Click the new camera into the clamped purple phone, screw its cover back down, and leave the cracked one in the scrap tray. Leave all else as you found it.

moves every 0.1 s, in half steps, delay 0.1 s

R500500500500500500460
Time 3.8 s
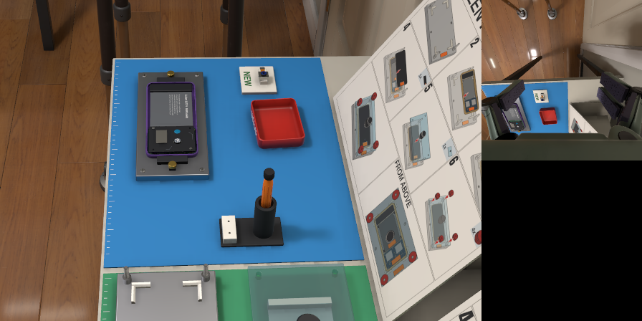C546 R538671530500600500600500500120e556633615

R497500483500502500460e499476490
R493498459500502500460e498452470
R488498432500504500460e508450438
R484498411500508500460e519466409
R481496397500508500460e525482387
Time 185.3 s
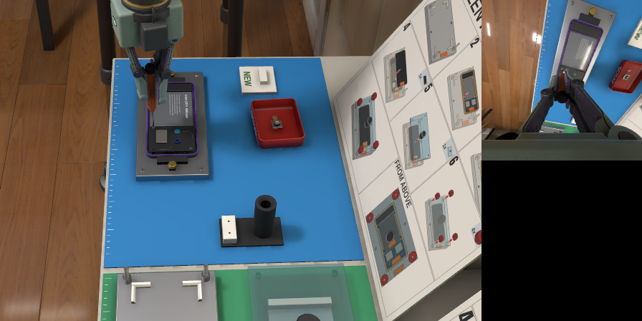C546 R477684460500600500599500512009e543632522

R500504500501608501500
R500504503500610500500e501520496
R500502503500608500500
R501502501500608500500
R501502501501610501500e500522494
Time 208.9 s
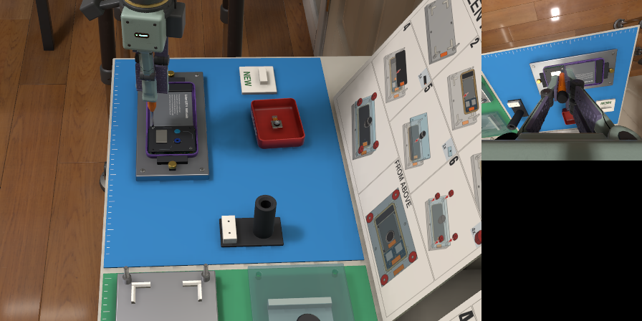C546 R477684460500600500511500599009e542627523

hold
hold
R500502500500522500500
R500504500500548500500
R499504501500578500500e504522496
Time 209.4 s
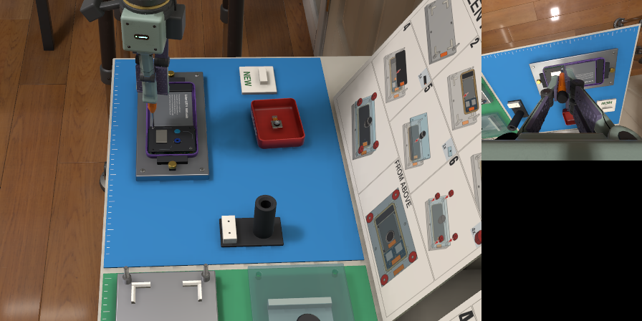C546 R478684460500600500521500598009e542629522

R499504501501598501500
R499504501501612501500e503526494
R499504501501614501500
R499504501500614500500e503526494
R499504501500614500500
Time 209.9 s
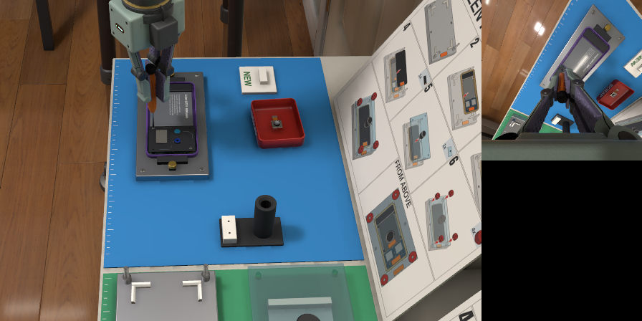C546 R477684460500600500589500545009e543635521

R499504501501616501500e503526494
R499504501501614501500
R499504501501614501500e501524496
R500504503501612501500e500516497
R500504503501614501500e501492504
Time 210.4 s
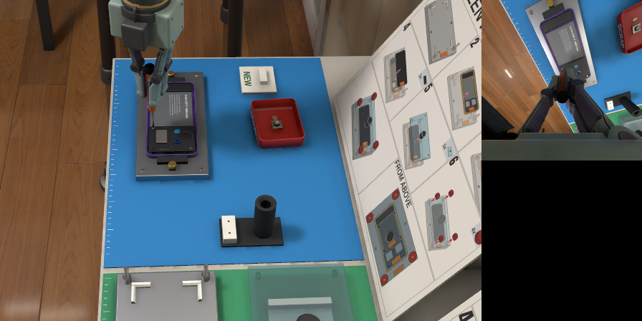C546 R477684460500600500586500448009e543640520

R500504503501612501500e503490506
R500504503501614501500
R501504501501614501500e500516497
R501504501501614501500e501500501
R501504501501614501500e501488504
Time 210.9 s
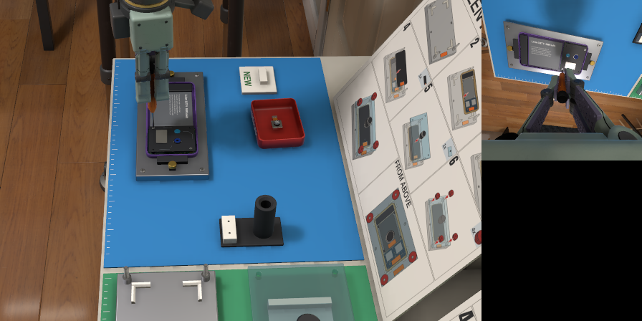C546 R478684460500600500502500400009e544639520

R501504501500612500500
R500504500500614500500e500514497
R500504500501614501500e500512497
R500504500503614500500e500488503
R500504500500612500500e500490503
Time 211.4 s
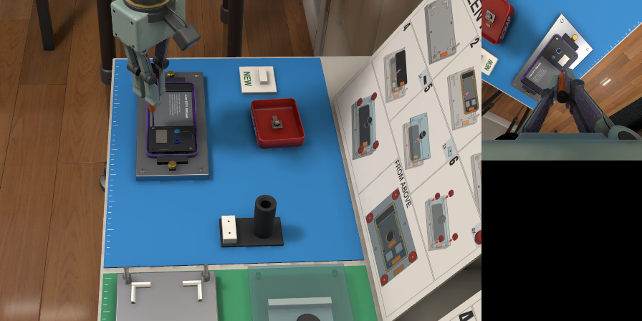C546 R478684460500600500417500445009e544639520

R500504500500606500500
R501504499501578501500
R500502500501548501500
R500498500500522500500e500498500
R500496500500504500500
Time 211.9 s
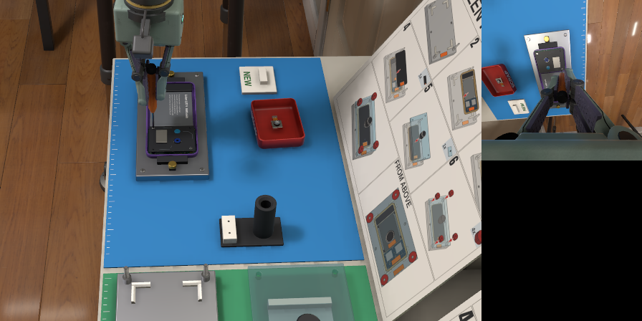C546 R478684460500600500401500510009e544641520

R499494499501480501500
R497498497501454501500
R497498497500422500500e497484500
R499500499500400500500e499476504
R500498500500390500500
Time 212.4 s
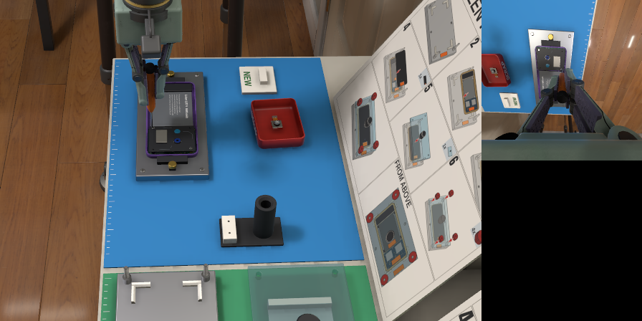C546 R477684460500600500404500472009e543637520

R501500501500388500500e499476507
R501500499500386500500
R500500500500384500500e499474507
R500500500500386500500e496468507
R500498500500386500500
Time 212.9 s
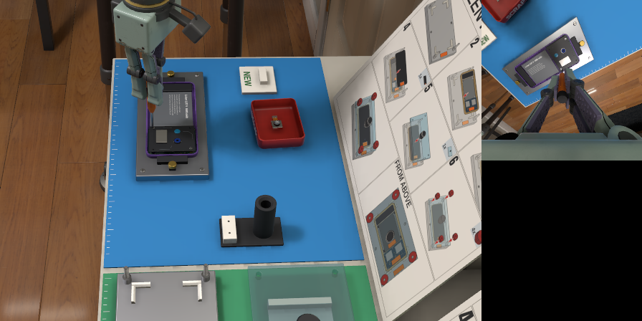C546 R477684460500600500473500404009e543631522

R500500500500388500500
R500500500500388500500
R500500500500388500500
R500500500500390500500e497480506
R500500500501388501500e494470509
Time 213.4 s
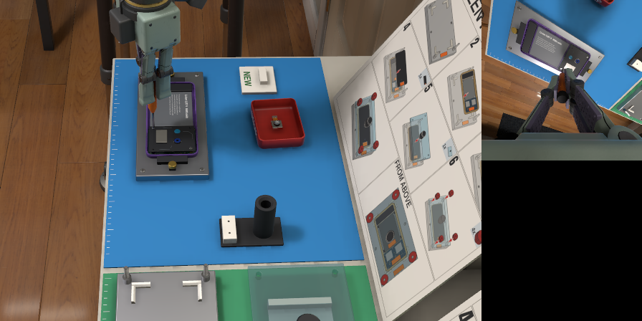C546 R478684460500600500567500426009e542626523

R500498500499386501500e500494503
R500500500500386500500
R500500500500388500500
R500500500500386500500e501506499
R500498500500386500500
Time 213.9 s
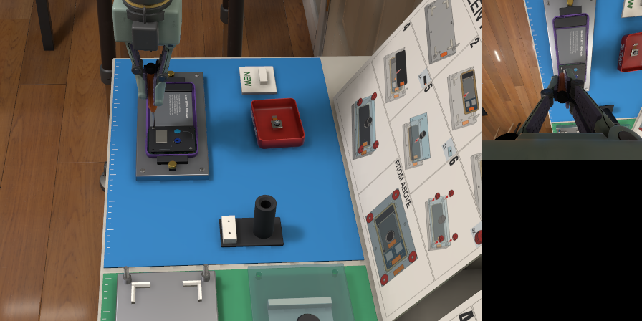C546 R478684460500600500598500518009e542624523

R500500500500388500500
R500500500500386500500e499494501
R499500501500386500500e504512499
R500500500500392500500
R500500500500422500500
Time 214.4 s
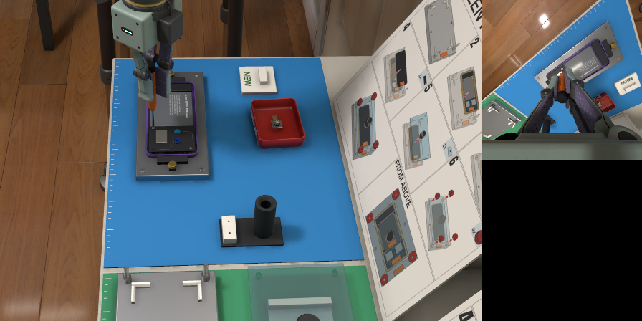C546 R477684460500600500537500593009e542625523

R500500500500454500500
R500504500500478500500
R501508499
R500506500
hold
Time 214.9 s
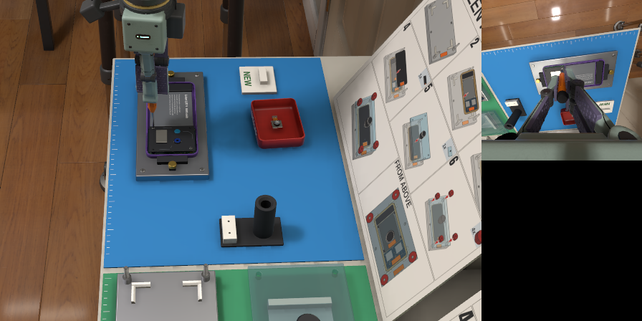C546 R478684460500600500508500600009e541624523

hold
R500504500500522500500
R500504500500548500500e504512499
R500504500500578500500
R499504501501600501500e506526494
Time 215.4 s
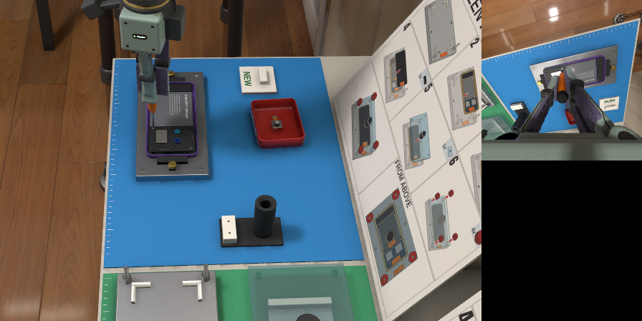C546 R477684460500600500529500596009e542626523

R499504501501612501500
R499504501500614500500e504530493
R499504501500616500500
R499504501500614500500e501526493
R499504501501616501500
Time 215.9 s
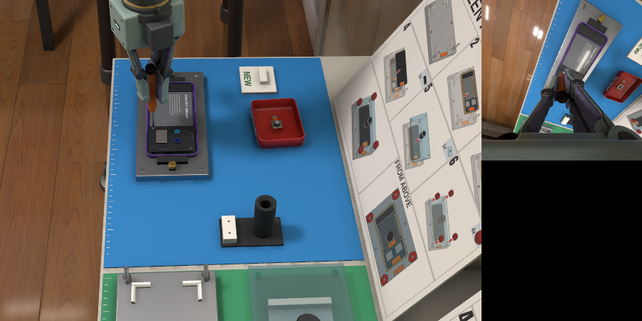C546 R477684460500600500596500528009e543633521

R499504501501614501500e503526494
R499504501501614501500
R500504503500614500500e501520496
R500504503500614500500
R500504503501618501500
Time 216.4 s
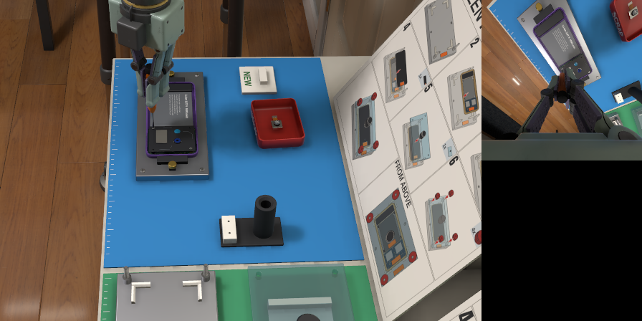C546 R477684460500600500576499435009e543639520

R501504501501616501500e501502501
R501504501501614501500e503486506
R501504501500616500500e501492504
R500504500500614500500
R500504500503612500500e500512497
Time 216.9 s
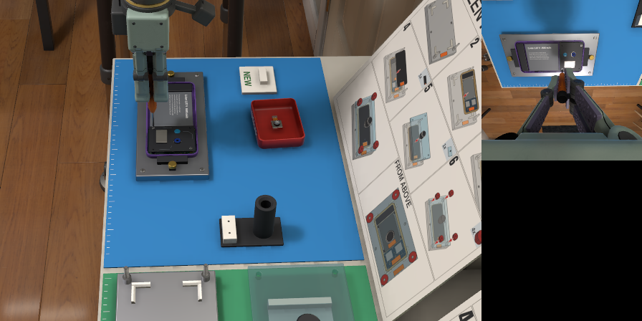C546 R478684460500600499484499401009e544640520

R500504500501614501500e500488503
R501504501500614500500
R501504501500614500500e501512499
R500504500503614500500e500518494
R501504499503608500500e499488501
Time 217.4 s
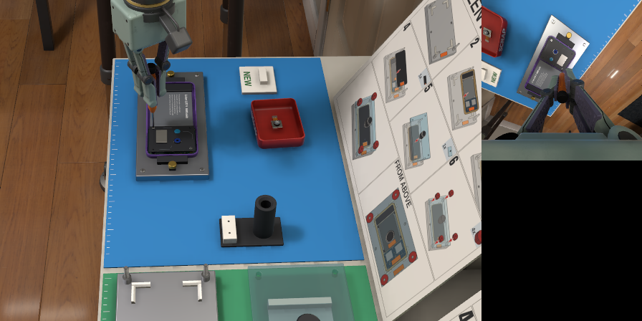C546 R478684460500600499408500460009e544640520

R500504500500582500500e500480506
R500502500500548500500
R500498500500522500500
R500496500503504500500
R499494499500480500500
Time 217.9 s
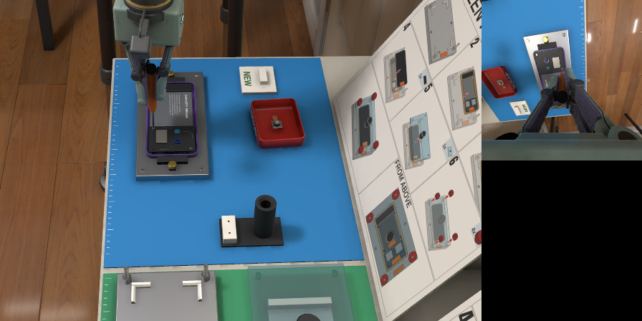C546 R478684460500600500401500511009e544638521

R497496497500454500500e497486500
R497500497500424500500
R499500499500400500500e499480504
R500500500500390500500e499474507
R503498500500386500500
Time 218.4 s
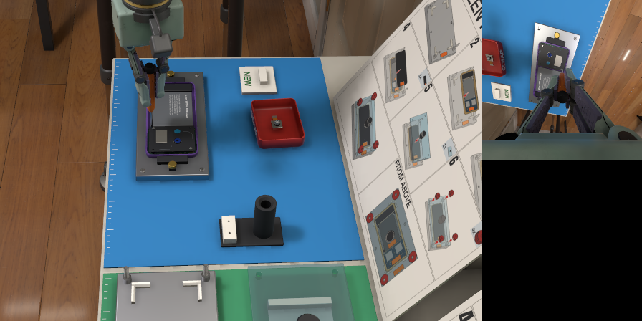C546 R477684460500600500412500452009e543633521

R500498500500386500500e497470509
R500500500500386500500e499484504
R500500500500388500500
R500500500500386500500e499486504
R500500500500388500500e496474507
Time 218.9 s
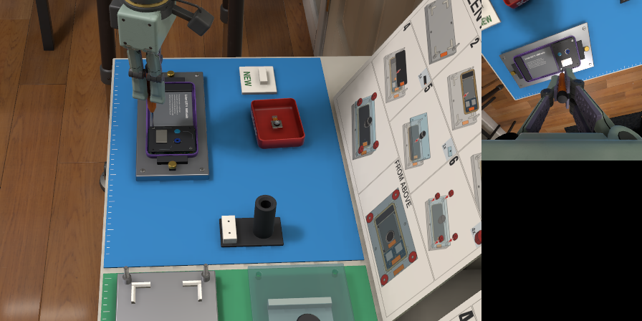C546 R478684460500600500494500400009e542629522

R500500500500386500500e494468509
R500500500500388500500
R500500500500388500500e501500501
R500500500500386500500
R500500500500388500500
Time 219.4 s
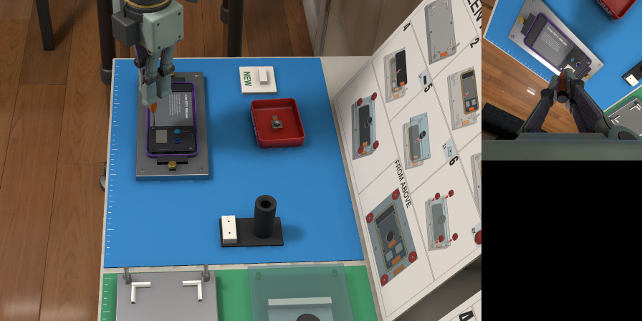C546 R478684460500600500581500441009e542625523

R500498500500386500500e500500500
R500500500499386501500
R500500500500388500500
R500500500500386500500e499494501
R500498500500386500500e503512497
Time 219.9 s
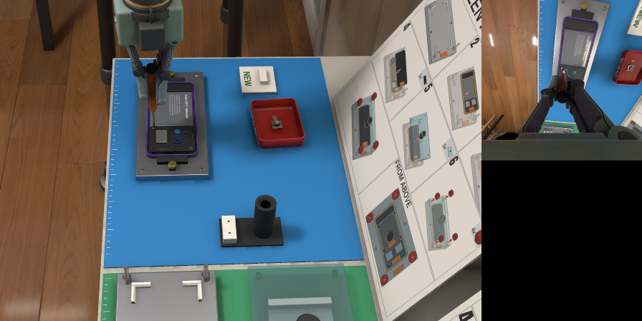C546 R478684460500600500593500538009e541623524

R500500500500386500500
R500500500500386500500e501506499
R500500500500394500500
R500500500500422500500
R500502500500452500500
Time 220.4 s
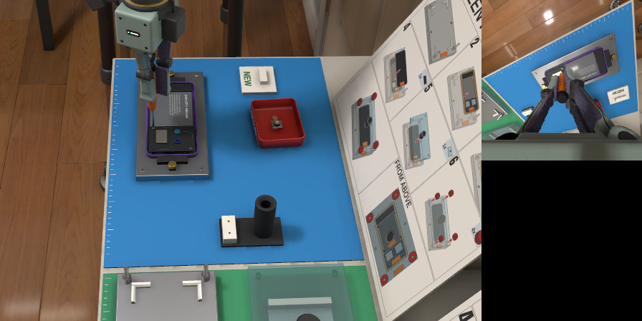C546 R478684460500600500521500598009e541624523

R500504500500478500500
R500508500
hold
hold
R500504500500522500500
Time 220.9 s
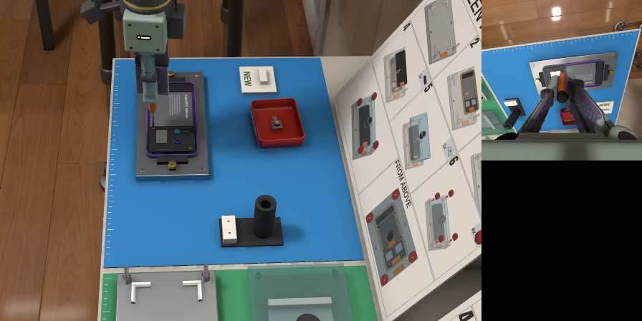C546 R478684460500600500507500600009e541624523

R500504500500548500500
R500504500500578500500
R499504501500600500500
R499504501500610500500e504530493
R499504501500614500500
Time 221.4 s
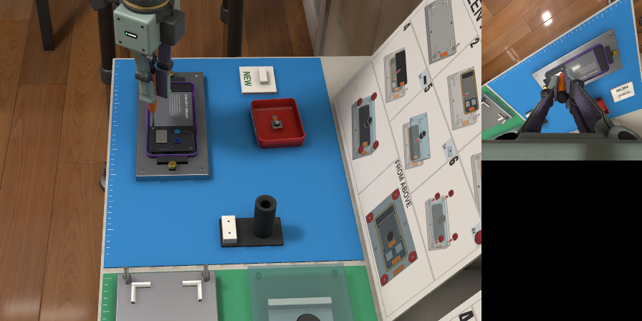C546 R477684460500600500560500580009e543630522

R499504501501614501500e501524493
R499504501501614501500
R499504501500612500500
R499504501500612500500e501526493
R499504501500614500500
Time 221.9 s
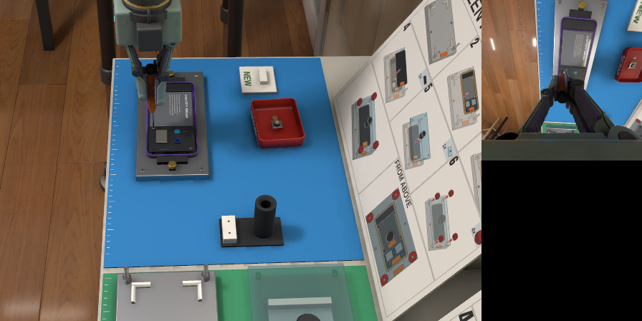C546 R477684460500600500600500493009e543636521

R499504501501612501500e501522496
R499504501501612501500
R500504503501614501500e501522496
R500504503500614500500e501490504
R500504503501614501500e503488506
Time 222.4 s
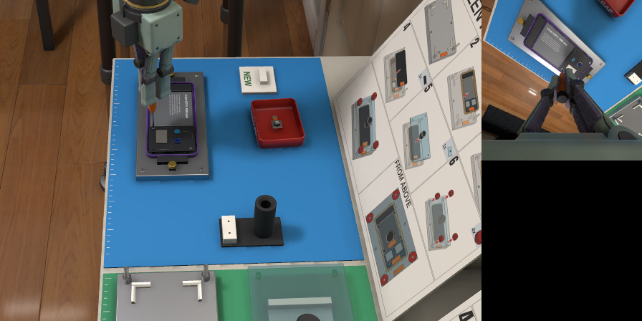C546 R477684460500600500549500413009e544639520

R501504501501614501500
R501504501503614500500e500516497
R501504501500614500500e499494501
R501504501500616500500e501488504
R501504501500614500500e500498500
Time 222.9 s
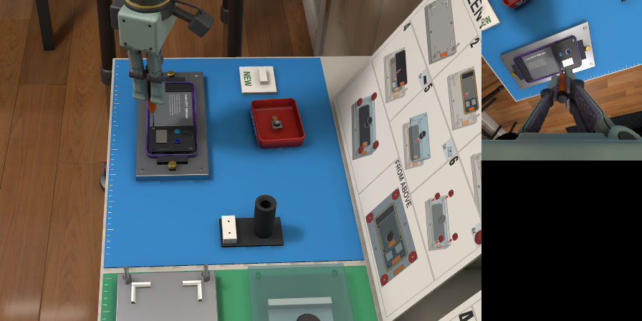C546 R478684460500600499453499412009e544639521

R500504500501610499500
R500504500501610499500e497516494
R500504500503608500500e499490501
R500504500501582501500e501484504
R500504500500550500500
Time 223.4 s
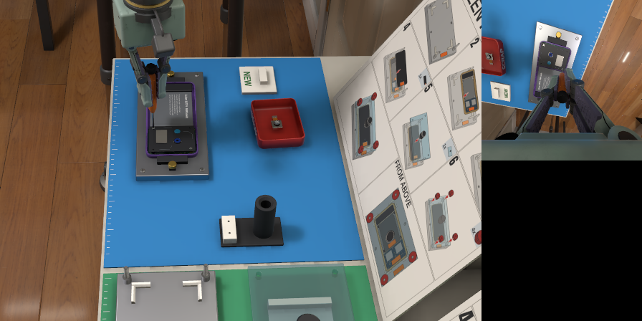C546 R478684460500600500401500487009e544638521

R500504500501522499500
hold
hold
hold
R501504501500496500500
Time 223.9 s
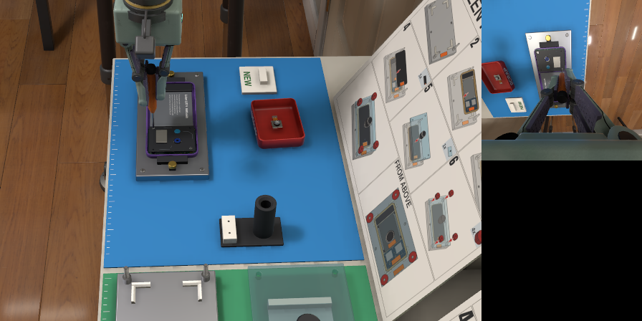C546 R478684460500600500400500501009e544638520

R501502501500494500500
R500494500501498501500
R501484499
R506472494501492499500
R514464486499472499500e494472503
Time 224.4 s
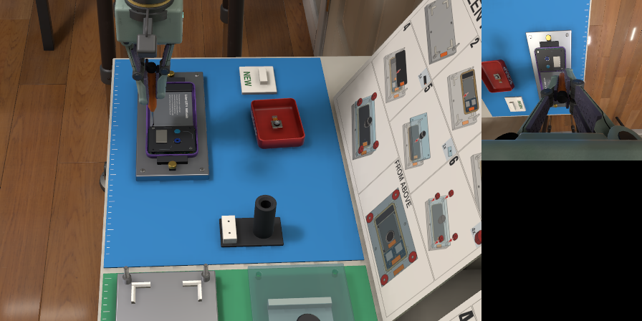C546 R478682460500600500400500499009e543637520

R527470470500438500500e493470501
R538480456500408500500e493472501
R545488449500394500500e492474500
R548488446499390499500e489476497
R546488447499390499500e487482493
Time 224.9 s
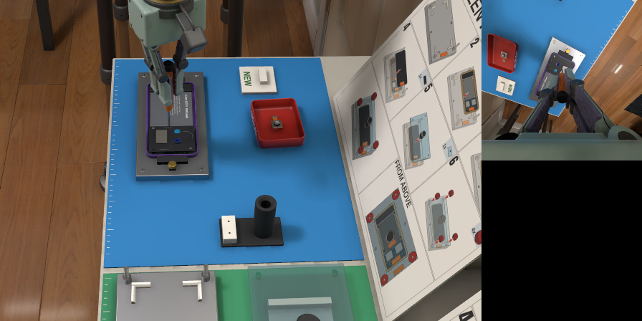C546 R487677450500600501424500436009e541630520

R545488449499390499500e484482490
R545488449499392499500e483480492
R546486447499392499500e480482489
R546486447499390499500e477484486
R546488447499392499500e474486483
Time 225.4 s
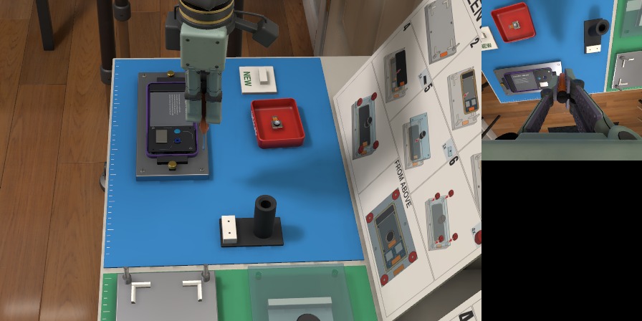C546 R499673437500600501512501401009e536626517

R546488447499390499500e470490479
R546488447499390499500e466494475
R548490446499398499500e462498471
R548496446499408499500e457504466
R541526453499444499500e467520468
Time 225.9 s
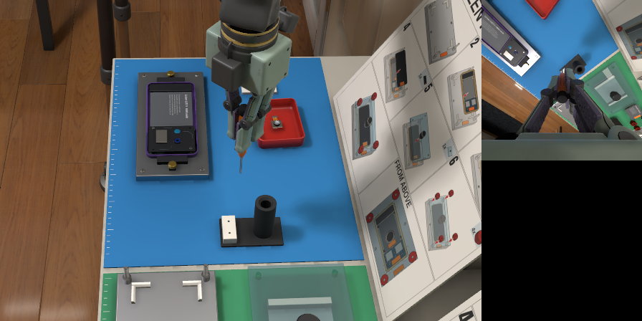C546 R511670423500600501588500452009e526625509

R529556464499480499500e483532477
R517572480e503536489
R507572493e514534497
R500560500e517526503
R499548501e513520501
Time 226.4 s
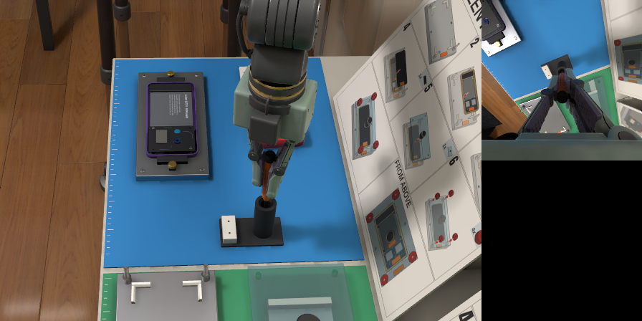C546 R516684417500600500594500467009e526633506

R500526500
R500510500500500500521
hold
hold
hold
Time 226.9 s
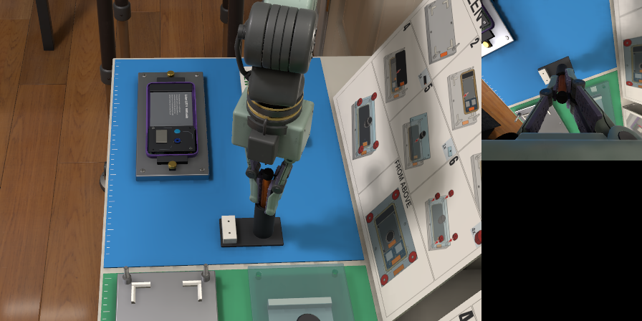C546 R517689417500600500594500467018e527634506

hold
hold
hold
hold
R500476500
R500448500
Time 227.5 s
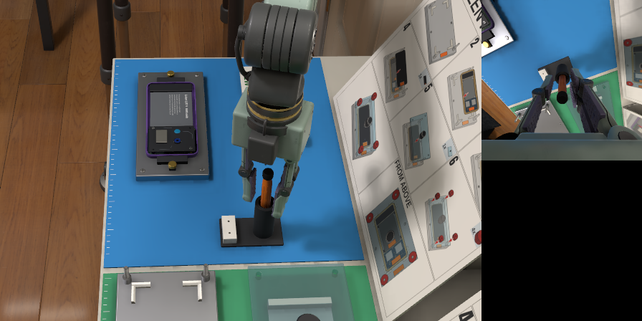C546 R517688417500600500594500467030e526634506

R499422501
R497412509500500500540
R492420531500500500540e509452523
R488432552500500500540e533450544
R488454558501500501540e539462546
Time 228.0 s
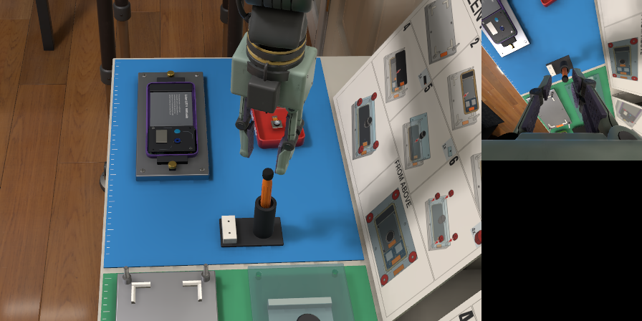C546 R515668422501600500594499467044e527624510

R488468547501500501536
R493486527
hold
hold
hold
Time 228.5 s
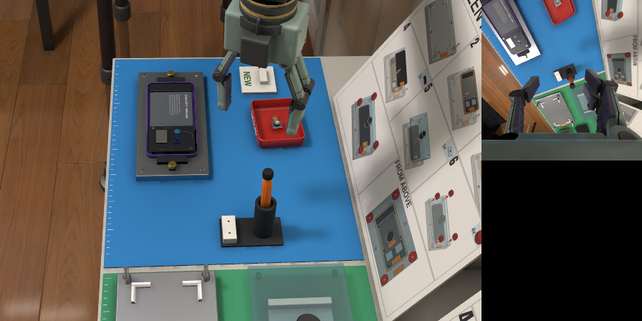C546 R513664429500600500594500467080e532620516

hold
hold
hold
hold
hold
